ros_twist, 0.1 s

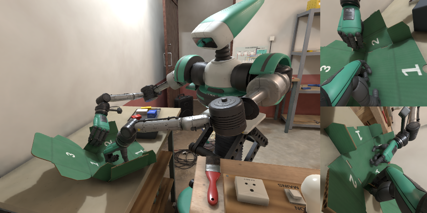R 599 -296 53, 52 -6 -85, 3 100 -5, 0, tips 14 40 123, 20 52 125, 2 52 126, -12 51 122, -28 49 109. L 559 -153 -1, 0 0 -100, -39 92 0, 29, tips 14 -16 107, 16 -78 107, 6 -44 74, -10 -40 66, -21 -39 60. Base. Camera 781 479 456, -56 -77 -31, -80 60 -6

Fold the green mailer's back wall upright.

right_twist: {linear: {x: -0.022, y: 0.002, z: -0.007}, angular: {x: -0.05, y: -0.46, z: -0.02}}
right_gripper: {position: 0.000}
right_thumb: {thumb_x: 0.000, thumb_y: 0.000, thumb_z: 0.000}
right_index: {index_x: 0.000, index_y: 0.000, index_z: 0.000}
right_middle: {middle_x: 0.000, middle_y: 0.000, middle_z: 0.000}
right_ring: {ring_x: 0.000, ring_y: 0.000, ring_z: 0.000}
right_little: {little_x: 0.000, little_y: 0.000, little_z: 0.000}
left_twist: {linear: {x: 0.000, y: 0.000, z: 0.000}, angular: {x: 0.00, y: 0.00, z: 0.00}}
left_gripper: {position: 0.028}
left_thumb: {thumb_x: 0.000, thumb_y: 0.000, thumb_z: 0.000}
left_index: {index_x: 0.000, index_y: 0.000, index_z: 0.000}
left_middle: {middle_x: 0.000, middle_y: 0.000, middle_z: 0.000}
left_ring: {ring_x: 0.000, ring_y: 0.000, ring_z: 0.000}
left_little: {little_x: 0.000, little_y: 0.000, little_z: 0.000}
cmd_vel: {linear: {x: 0.000, y: 0.000}, angular: {z: 0.00}}
